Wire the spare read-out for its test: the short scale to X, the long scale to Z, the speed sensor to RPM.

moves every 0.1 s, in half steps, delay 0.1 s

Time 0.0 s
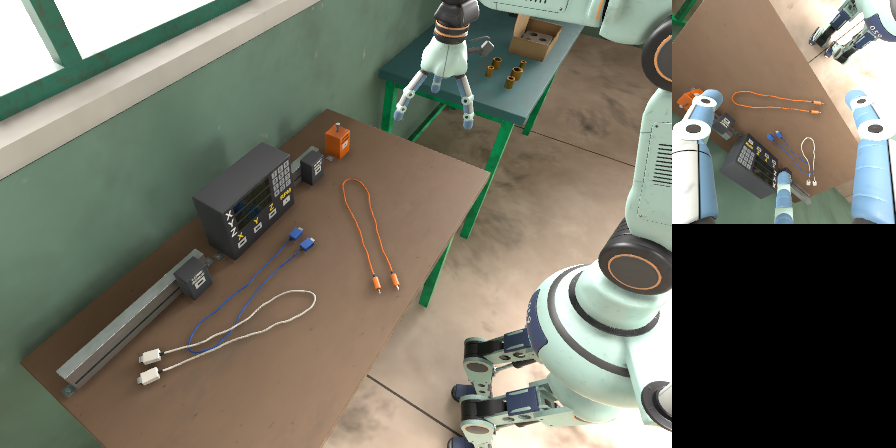C550 R550621437500600500480500402142t500418647i571541647m429541647e613557377

hold
B503502495
B511508483
B522515466
B532521451
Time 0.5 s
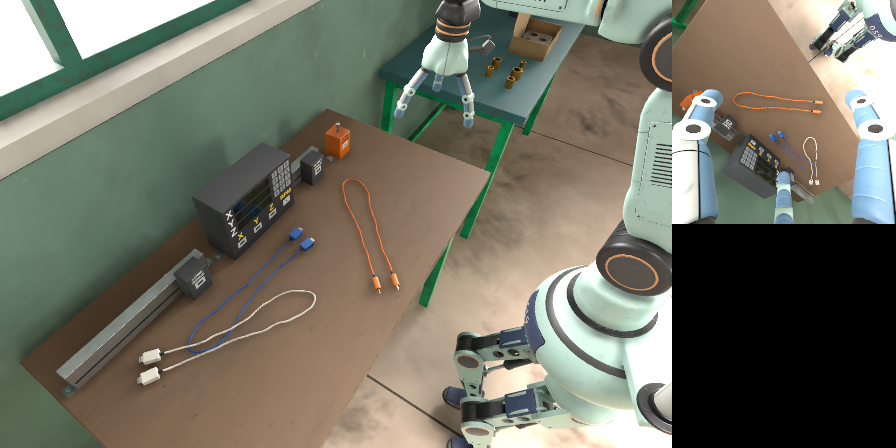C550 R550621439499600499477499403142t500418647i571541647m429541647e611557377

B539525440
B544527434
B544527434
B542525436
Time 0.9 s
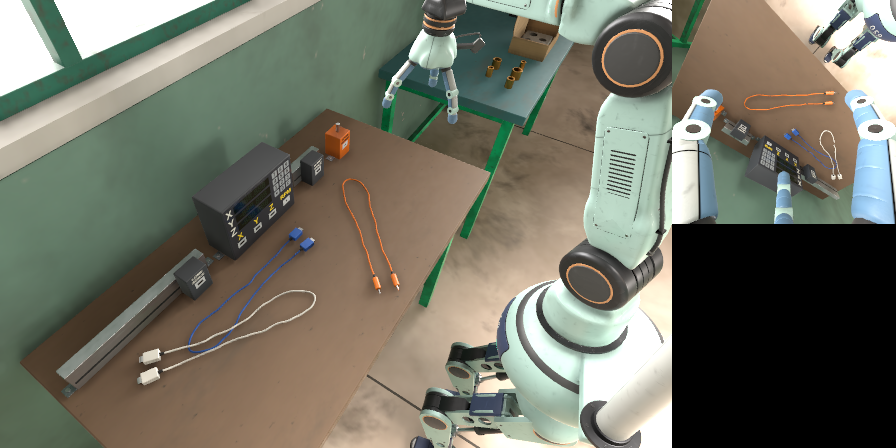C550 R545621446500600500459499409142t500418647i571541647m429541647e596557374

B535522446
B527517458
B516510474
hold
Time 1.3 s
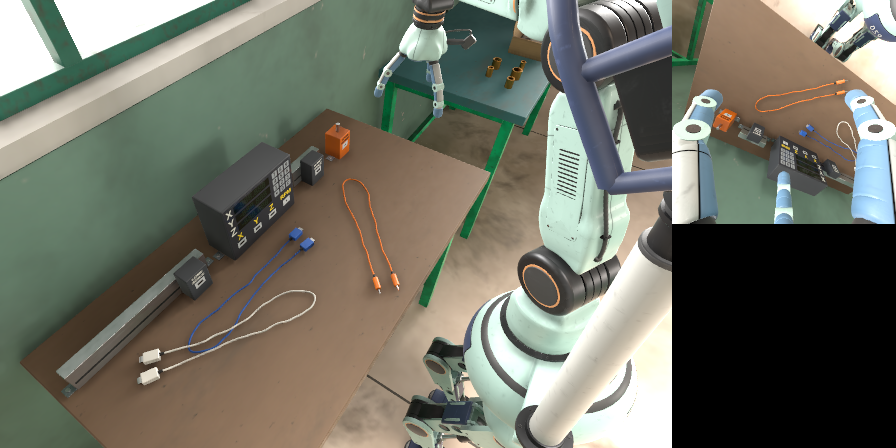C550 R542621453500600500446500416142t500418647i571541647m429541647e580557374

hold
hold
hold
hold
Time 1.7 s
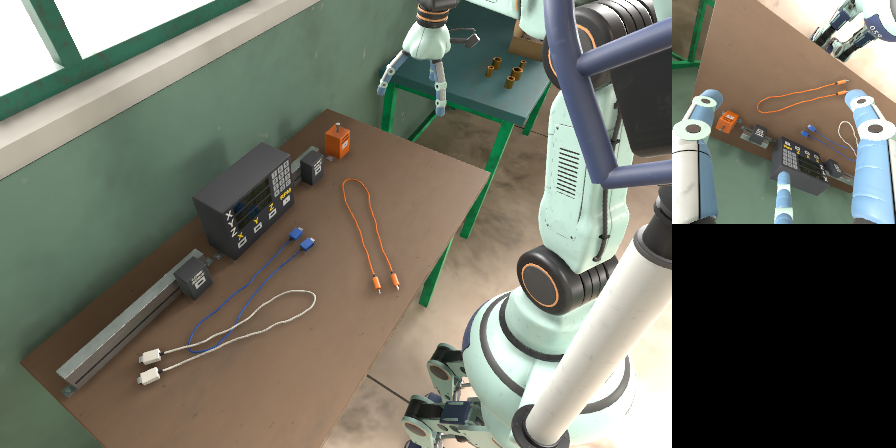C550 R543621453500600500445499416142t500418647i571541647m429541647e579557374

hold
hold
hold
R500504500
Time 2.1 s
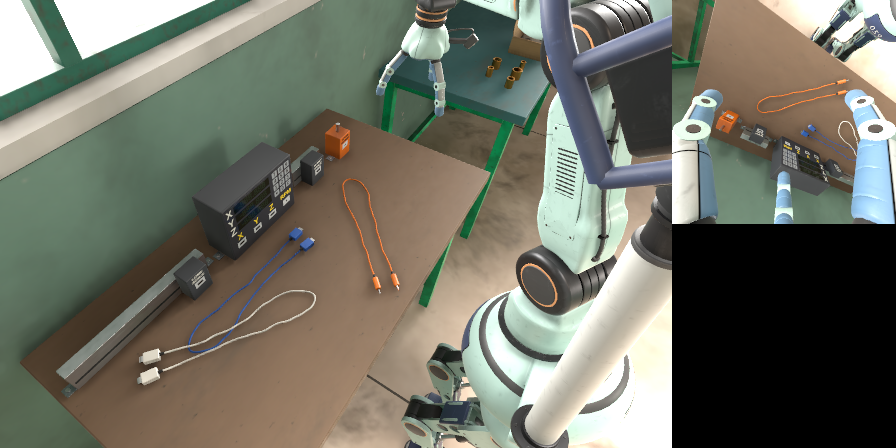C550 R543621453500600500445500416142t500418647i571541647m429541647e579557374

R500514500e500514500
R500528500e500532500
R503538499e500546500
R503542499500500500500e500548500
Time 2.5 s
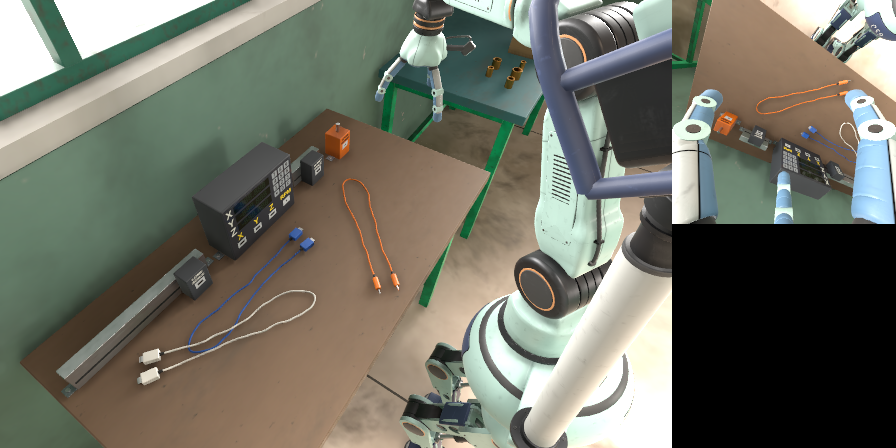C550 R543626453500600499445500416142t500418647i571541647m429541647e579560375

R500550500e500546500
R497550501e500542500
R498542499e500540500
R500536500e500540500
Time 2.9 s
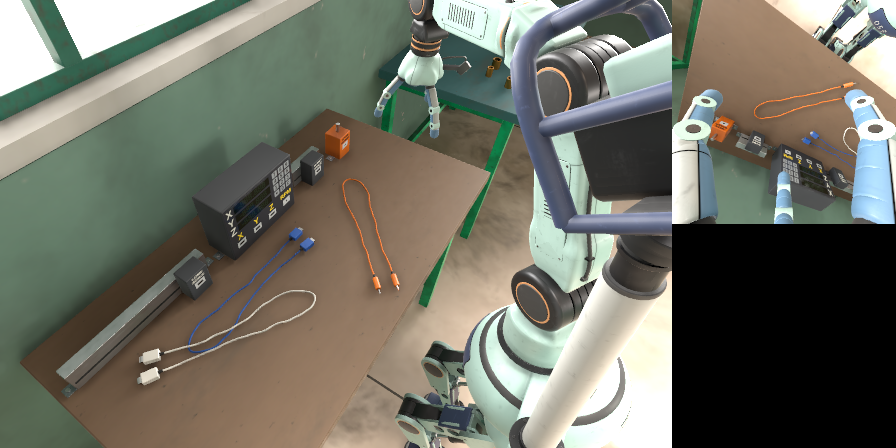C550 R543637453500600499445500416142t500418647i571541647m429541647e579570375

R500536500e498540499
R500540500e498540499
R498542499e498540499
R498540499e498540499
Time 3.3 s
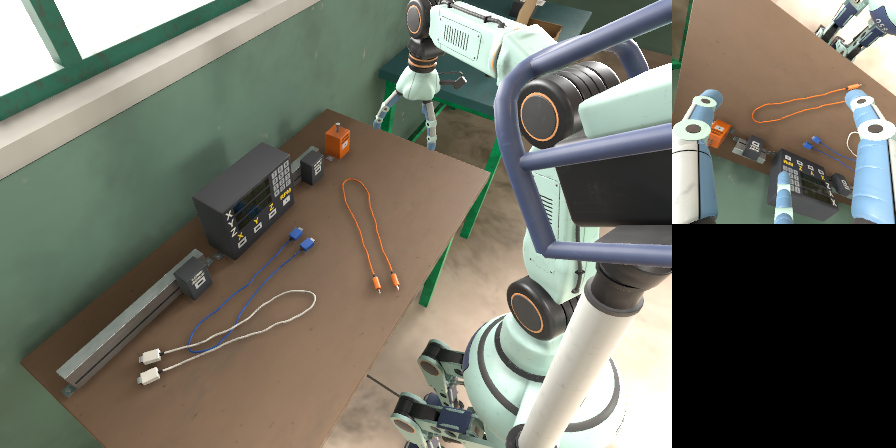C550 R543645453500600499445499416142t500418647i571541647m429541647e579579374

R499542502e498540499
R499540502e496540499
R500540500e496540499
R500542500e497542497
